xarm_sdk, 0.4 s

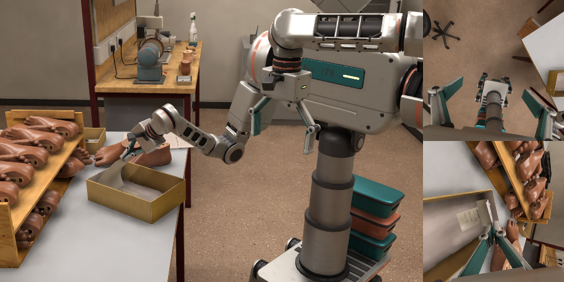R 473 -578 166, 17 -70 -69, 16 -67 72, 1. L 483 100 425, 0 0 -100, 0 -100 0, 144. Camera 1301 695 835, -65 -66 -38, -71 70 1
right.set_servo_cartesian([472.6, -578.4, 165.6, 133.6, -0.1, 13.6])
right.set_gripper_position(8)
left.set_servo_cartesian([482.5, 100.3, 424.5, 179.9, -0.2, 0.0])
left.set_gripper_position(850)

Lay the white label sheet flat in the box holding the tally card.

right.set_servo_cartesian([458.4, -514.3, 104.1, 147.0, -0.3, 13.5])
right.set_gripper_position(0)
left.set_servo_cartesian([482.6, 100.2, 424.2, 180.0, -0.2, 0.0])
